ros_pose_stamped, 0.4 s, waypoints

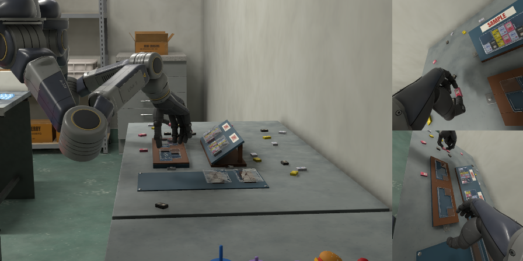R 434 -66 79, 0 -5 -100, 60 80 -4, 66, tips 15 6 124, 21 87 126, 4 87 125, -13 88 121, -27 90 109. L 465 359 43, -5 0 -100, -96 -29 5, 11, tips 18 -28 107, 18 -64 108, 6 -45 65, -10 -42 58, -21 -41 53. Base. Camera 373 -1601 407, 9 98 -19, 100 -9 0
right_pose: {position: {x: 0.4339, y: -0.0665, z: 0.0793}, orientation: {x: 0.317, y: 0.948, z: -0.024, w: 0.009}}
right_gripper: {position: 0.0663}
right_thumb: {thumb_x: 0.0147, thumb_y: 0.0059, thumb_z: 0.1242}
right_index: {index_x: 0.0210, index_y: 0.0875, index_z: 0.1256}
right_middle: {middle_x: 0.0036, middle_y: 0.0869, middle_z: 0.1249}
right_ring: {ring_x: -0.0131, ring_y: 0.0878, ring_z: 0.1214}
right_little: {little_x: -0.0273, little_y: 0.0902, little_z: 0.1089}
left_pose: {position: {x: 0.4654, y: 0.3594, z: 0.0431}, orientation: {x: 0.803, y: -0.596, z: -0.021, w: 0.017}}
left_gripper: {position: 0.0110}
left_thumb: {thumb_x: 0.0175, thumb_y: -0.0282, thumb_z: 0.1071}
left_index: {index_x: 0.0178, index_y: -0.0637, index_z: 0.1080}
left_middle: {middle_x: 0.0062, middle_y: -0.0447, middle_z: 0.0647}
left_ring: {ring_x: -0.0096, ring_y: -0.0417, ring_z: 0.0580}
left_little: {little_x: -0.0214, little_y: -0.0409, little_z: 0.0527}
base: {forward: 0.0000, left: 0.0000, turn_left: 0.000}

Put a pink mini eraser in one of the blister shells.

right_pose: {position: {x: 0.4290, y: -0.1322, z: 0.0852}, orientation: {x: 0.093, y: 0.995, z: -0.020, w: 0.002}}
right_gripper: {position: 0.0660}
right_thumb: {thumb_x: 0.0146, thumb_y: 0.0062, thumb_z: 0.1242}
right_index: {index_x: 0.0210, index_y: 0.0873, index_z: 0.1257}
right_middle: {middle_x: 0.0036, middle_y: 0.0871, middle_z: 0.1249}
right_ring: {ring_x: -0.0131, ring_y: 0.0880, ring_z: 0.1214}
right_little: {little_x: -0.0279, little_y: 0.0907, little_z: 0.1091}
left_pose: {position: {x: 0.4625, y: 0.3059, z: 0.0467}, orientation: {x: 0.774, y: -0.632, z: -0.032, w: 0.031}}
left_gripper: {position: 0.0000}
left_thumb: {thumb_x: 0.0175, thumb_y: -0.0315, thumb_z: 0.1054}
left_index: {index_x: 0.0186, index_y: -0.0588, index_z: 0.1060}
left_middle: {middle_x: 0.0062, middle_y: -0.0448, middle_z: 0.0647}
left_ring: {ring_x: -0.0098, ring_y: -0.0412, ring_z: 0.0581}
left_little: {little_x: -0.0207, little_y: -0.0401, little_z: 0.0533}
base: {forward: -0.0001, left: -0.0002, turn_left: 0.000}
